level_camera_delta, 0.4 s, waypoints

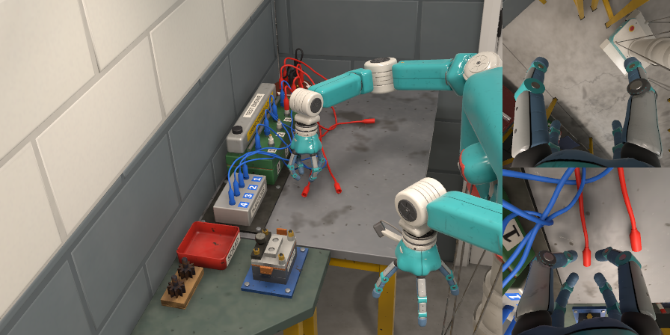R 65 1026 1496, -5 99 -14, 44 -11 -89, 39, tips 0 -26 123, 26 0 123, 0 26 123, -26 0 123. L 235 897 889, 1 100 1, 4 -1 100, 126, tips 0 73 123, 73 0 123, 0 -73 123, -73 0 123. Base. Camera 1881, -5 55 83, 100 9 0

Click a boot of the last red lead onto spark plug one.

R500506498500499500501i500500500m500500500r500500500 L501499500499499500500 B500500500
